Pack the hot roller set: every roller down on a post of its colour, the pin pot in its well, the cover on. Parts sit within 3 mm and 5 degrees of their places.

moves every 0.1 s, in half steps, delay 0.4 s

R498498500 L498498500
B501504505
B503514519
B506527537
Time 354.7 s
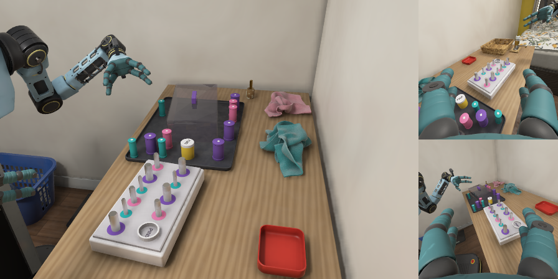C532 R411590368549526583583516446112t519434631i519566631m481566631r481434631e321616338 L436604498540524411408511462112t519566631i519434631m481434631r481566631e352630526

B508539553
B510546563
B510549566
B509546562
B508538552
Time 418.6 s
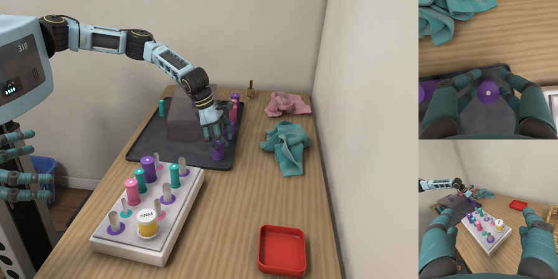C532 R424590371577526558556517419112t519434631i519566631m481566631r481434631e327622367 L511651486540591486467500406027t519523631i519479630m481474631r481527631e437589548

Lr500495499
Lr500495499
L498488500m500506499
L498464498r500494498
L488434487500502500500
L474408467500506500500m500507498
L452398440500512500500r500494498
L435398414500518500500m500508498r500493498
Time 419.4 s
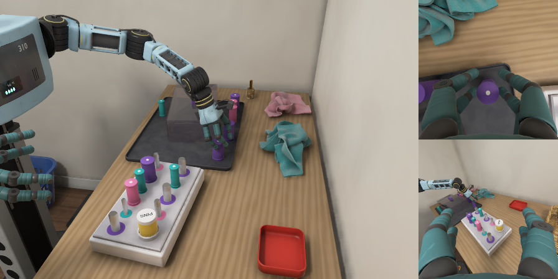C532 R424590371577526558556517419112t519434631i519566631m481566631r481434631e327622367 L511649486540591486467500406031t519524631i519477631m481474632r481526632e437588548

L420408393500524500500
L410422382500526500500m500508498
L411438384500526500500
L418454394498524500500r500492498
L433476414498518502500m500509497
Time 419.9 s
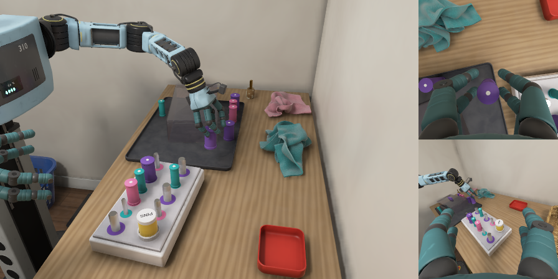C532 R424590371577526558556517419112t519434631i519566631m481566631r481434631e327622367 L501630473539591483458500409031t519524631i519477631m481474632r481526631e438581547

L452500438498512502500r500491498
L469518464
L484522484500504500500
L494518497m500509498r500490498
L498510502
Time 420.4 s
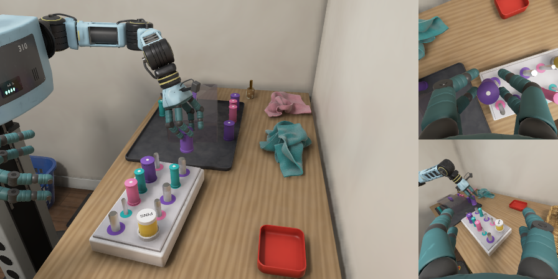C532 R424590370577526558556517419112t519434631i519566631m481566631r481434631e327622367 L486621451535591477445500417031t519524631i519477631m481475631r481526631e441579536

L499506504m500510498
Lr500489498
hold
L498500502
hold
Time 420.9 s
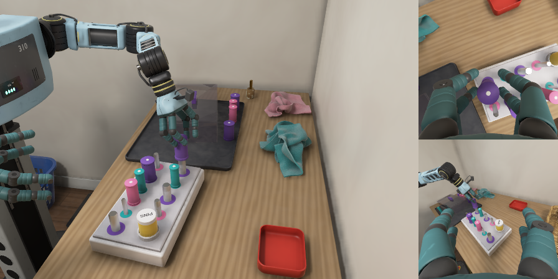C532 R424590371577526558556517419112t519434631i519566631m481566631r481434631e327622367 L484625449535591476443500418031t519524631i519477631m481475631r481526631e441580535

Lm500511497
Lr500489497
Lm500512497r500488497
L498500502
L498504502
L498508502
L498512502m500513497
L498512502r500487497
L498512502
Lm500513497
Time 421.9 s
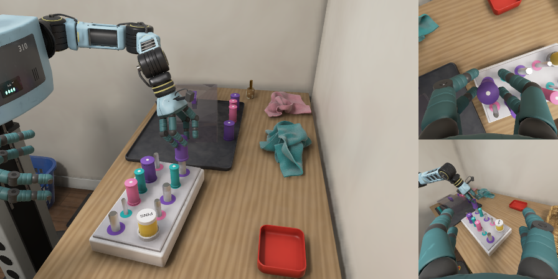C532 R424590370577526558556517419112t519434631i519566631m481566631r481434631e327622367 L484626449535591476443500418031t519524631i519477631m481475631r481525631e441581535

Lr500487496
Lm500514497
hold
Lr500487496
hold
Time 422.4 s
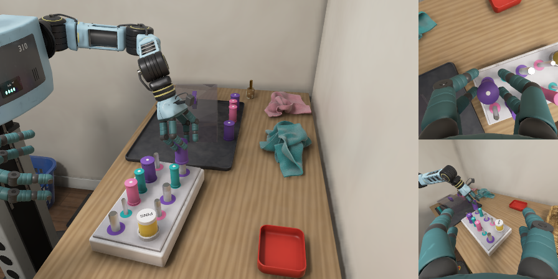C532 R424590370577526558556517419112t519434631i519566631m481566631r481434631e327622367 L484628449535591476443500418031t519524631i519477631m481475631r481525632e441582535

L498508502m500515496r500486496
L499528504
L499544504
L499552504
L499546504m500516495
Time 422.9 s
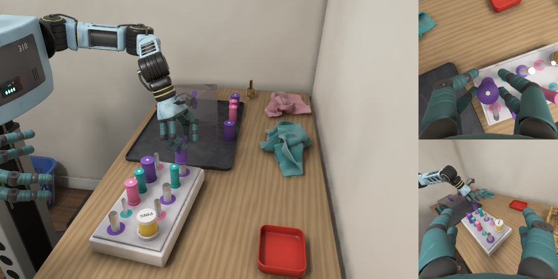C532 R424590370577526558556517419112t519434631i519566631m481566631r481434631e327622367 L484628449535591476443500418031t519524631i519477631m481475632r481525631e441582535

L498534502
L498520502t500510500i500490500m500506497r500496497
Lm500505497r500497497
Li500492500m500503497r500498498
Lm500502498r500498499
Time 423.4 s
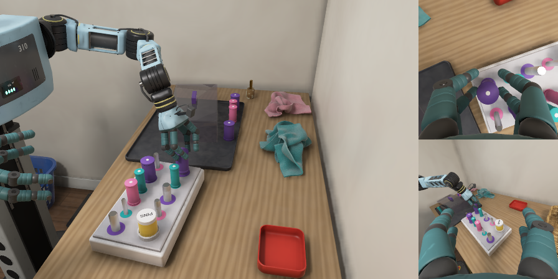C532 R424590370577526558556517419112t519434631i519566631m481566631r481434631e327622367 L484638449535591476443500418031t519524631i519477631m481475631r481525631e440586535

Lm500500499r500499499
Lm500499500r500501500
Lm500498500r500502500
Lm500497501r500502501
Lm500495501r500504501
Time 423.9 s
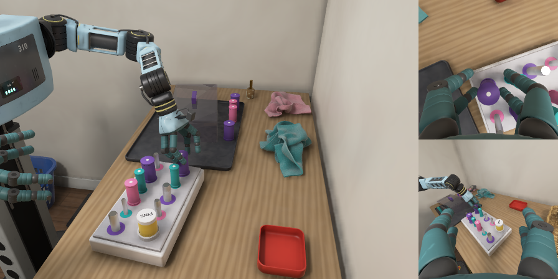C532 R424590370577526558556517419112t519434631i519566631m481566631r481434631e327622367 L484639449535591476443500418049t519533631i519467631m481474629r481527630e440586535

Lm500495501r500504501
Lm500496501r500504501
hold
L498496502
L498476502
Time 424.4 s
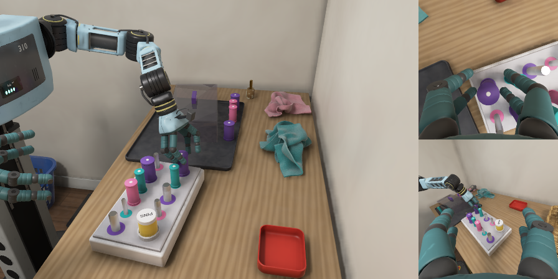C532 R424590370577526558556517419112t519434631i519566631m481566631r481434631e327622367 L484639449535591476443500418050t519533631i519467631m481470630r481530630e440586535

L501454506
L508444519500498500500
L519450542500494500500i500499500m500499500
L538466576500488500500
L556482608500480500500
L569500632500472500500
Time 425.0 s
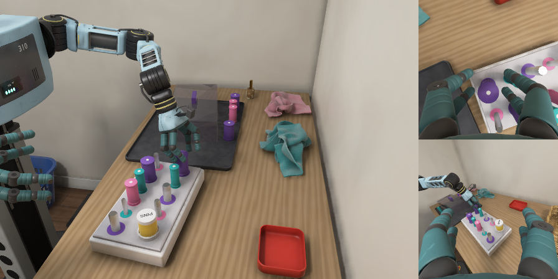C532 R424590370577526558556517419112t519434631i519566631m481566631r481434631e327622367 L484635449535591476443500418050t519533631i519467631m481467631r481533631e440584535

L575512646500466500500
L577520649500464500500
L578522651500462500500
L578524651500462500500
L577526649502462500500
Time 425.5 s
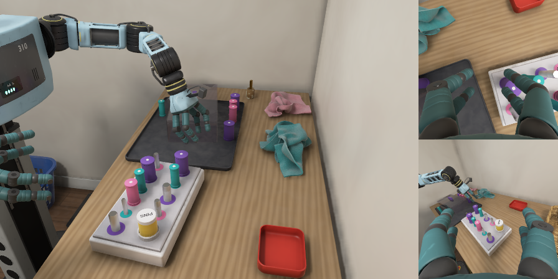C532 R424590371577526558556517419112t519434631i519566631m481566631r481434631e327622367 L495630468538591480454500411050t519533631i519467631m481467631r481533631e438582548

L573530642502466498500
L567532631502472498500
L552534604500480498500
L538534578500486500500
L522528546
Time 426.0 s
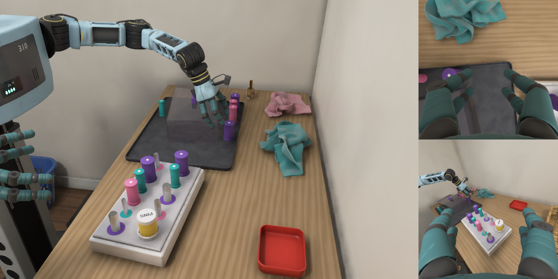C532 R424590371577526558556517419112t519434631i519566631m481566631r481434631e327622367 L512635500541591491480499402050t519533631i519467631m481467631r481533631e433583558

L509522521
L501516506
L498510500
hold
hold
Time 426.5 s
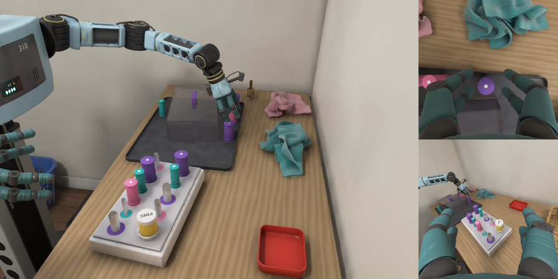C532 R424590371577526558556517419112t519434631i519566631m481566631r481434631e327622367 L521642519542591496492499400050t519533631i519467631m481467631r481533631e433585560

L498500500
hold
hold
L498510500
L498522498
L498532500
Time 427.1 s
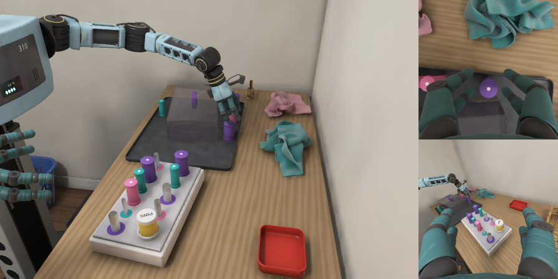C532 R424590371577526558556517419112t519434631i519566631m481566631r481434631e327622367 L522644519542591496492500400050t519533631i519467631m481467631r481533631e433586559

L498534500r500499500
L498528500t500494499i500509499m500509499r500491498
L498518500t500497500i500503500m500503500r500498500
Lt500492499i500512498m500512498r500488498e500496498
Lt500501501i500498501m500498501r500502501
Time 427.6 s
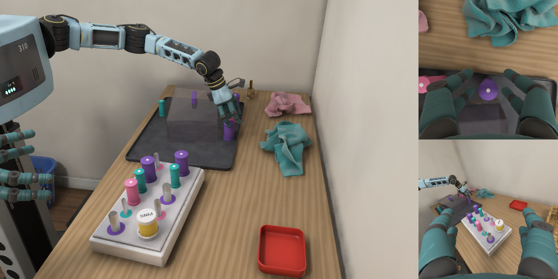C532 R424590371577526558556517419112t519434631i519566631m481566631r481434631e327622367 L522649519542591496492500400050t519533631i519467631m481467631r481533631e433588558

hold
Lt500497501i500501501m500499501r500501501
Lt500492498i500512497m500512497r500488497
Lt500481495i500528491m500528491r500472491
Lt500496499i500506499m500506499r500494499
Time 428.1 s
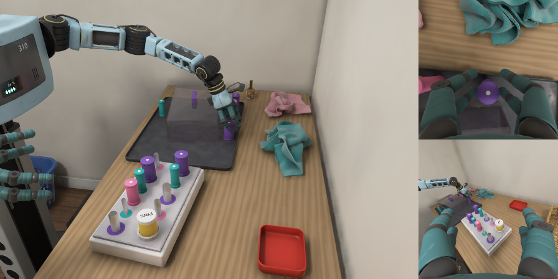C532 R424590371577526558556517419112t519434631i519566631m481566631r481434631e327622367 L522651519542591496492500400041t519529631i519472631m481471631r481528631e433588558

Lt500492498i500511496m500519494r500481494
Lt500508503i500487505m500502501r500499501
L498500500
Li500488503
Li500494501r500497500
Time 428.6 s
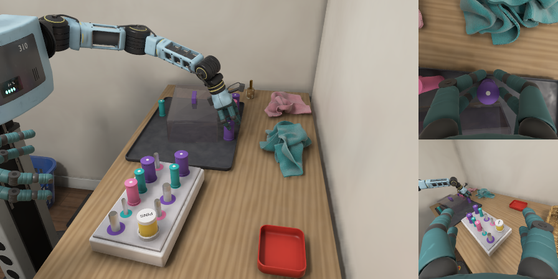C532 R424590371577526558556517419112t519434631i519566631m481566631r481434631e327622367 L522651519542591496492500400013t519517629i519488628m481474631r481525631e433588558

Lm500504499
Lr500496499
hold
Lm500505499r500495499
L498486502
L498462502r500495499
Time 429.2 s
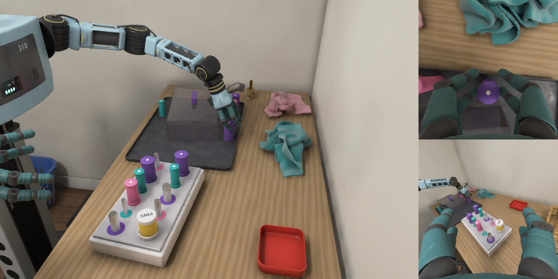C532 R424590371577526558556517419112t519434631i519566631m481566631r481434631e327622367 L522651519542591496492500400031t519524631i519476631m481474632r481526632e433588558

L498430500m500506499r500494498
L498400500
L493386493m500506498r500494498
L488392481500502500500m500507498r500494498
L476408453500508500500
L462424420500514500500r500493499
L450438389500520500500m500507498
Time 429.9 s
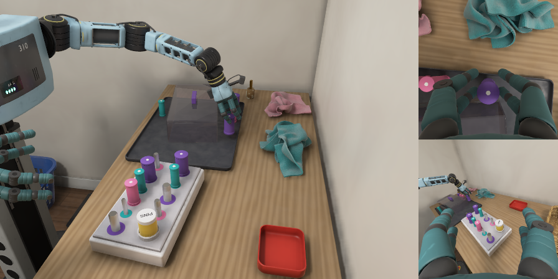C532 R424590371577526558556517419112t519434631i519566631m481566631r481434631e327622367 L522639519542591496492500400031t519524631i519476631m481474632r481526631e433582560

L439452371500526500500m500508498r500492499
L434466361500530500500
L431476356500534500500
L431482354500538500500r500491498
L431486354500540502500m500508498
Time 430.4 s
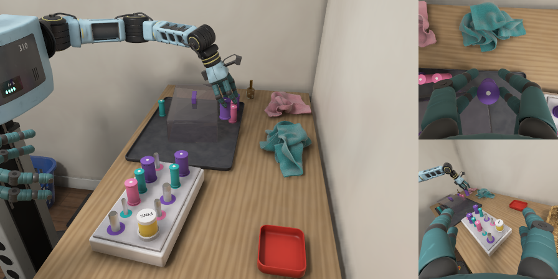C532 R424590371577526558556517419112t519434631i519566631m481566631r481434631e327622367 L516623507542590494486500401031t519524631i519476631m481475631r481526631e434578559

L429486354500542502500m500509498
L429486354498542500500r500490498
L429486354498542500500
L429486354498540500500
L429490356498536500500m500510498r500490497
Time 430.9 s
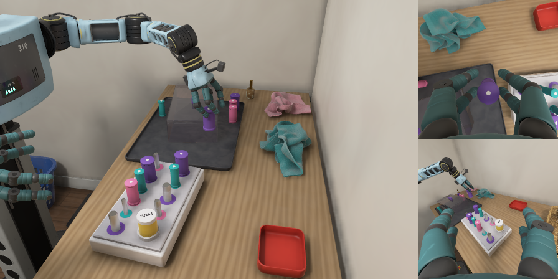C532 R424590371577526558556517419112t519434631i519566631m481566631r481434631e327622367 L501617473539591483459501409031t519524631i519476631m481475631r481526631e439576545

L429496356498534500500
L435508367498530500500r500489497
L441522383498524500500
L454536411500516500500m500511498
L469546444
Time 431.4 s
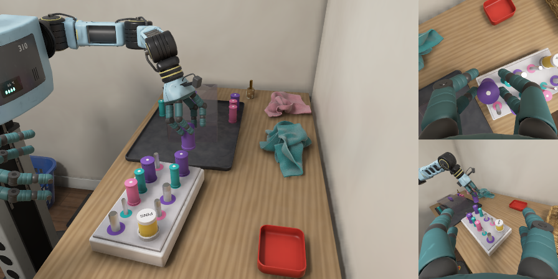C532 R424590370577526558556517419112t519434631i519566631m481566631r481434631e327622367 L486615441532591473434500425031t519524631i519476631m481475631r481525631e441575525

L482544472498504498500m500512497
L493534491498502498500r500489497
L498520498
L498512502m500512497
L498506502m500513497
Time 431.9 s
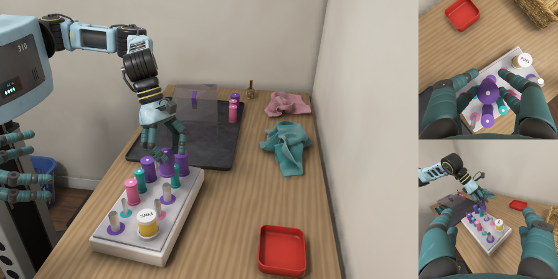C532 R424590370577526558556517419112t519434631i519566631m481566631r481434631e327622367 L476621419527591469424500435031t519524631i519476631m481474632r481525631e439578510

Lm500513496r500488497
hold
hold
Lm500513496
hold
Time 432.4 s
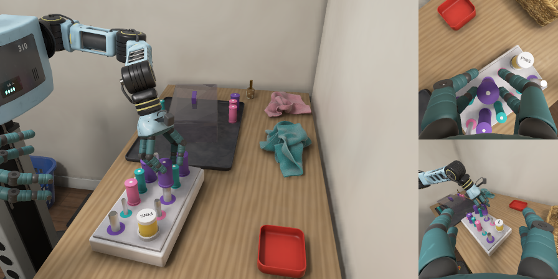C532 R424590370577526558556517419112t519434631i519566631m481566631r481434631e327622367 L475625418528591468424500435031t519524631i519476631m481475632r481525631e439580510

L499498504m500514496r500487497
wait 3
Lm500514496
L498500502r500486496
L500504502
L500508502m500515496
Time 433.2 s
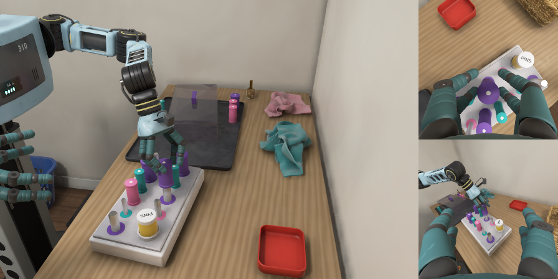C532 R424590370577526558556517419112t519434631i519566631m481566631r481434631e327622367 L475625419528591468424500435031t519524631i519476631m481475631r481525631e439580510

L498510502
L498510502r500485496
L496510502
L499508504
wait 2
Lr500484496
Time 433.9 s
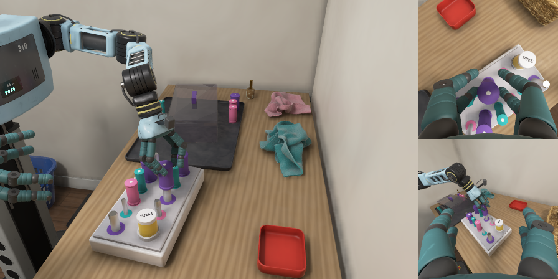C532 R424590370577526558556517419112t519434631i519566631m481566631r481434631e327622367 L476627419528591468424500435031t519524631i519476631m481475631r481525631e439580510

Lm500516495r500484495
L498498502
L498508502
L498526502r500484495
L498544502
L498552502
L498546502m500517495r500483495
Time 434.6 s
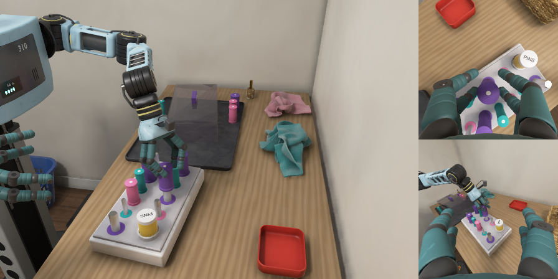C532 R424590370577526558556517419112t519434631i519566631m481566631r481434631e327622367 L476628419528591468424500435031t519524631i519476631m481475631r481525631e439581510

L498534502
L499518504t500509500i500491500m500507497r500493497
Lm500506497r500494497
L499502504m500504497r500496497
Lm500503498r500497498
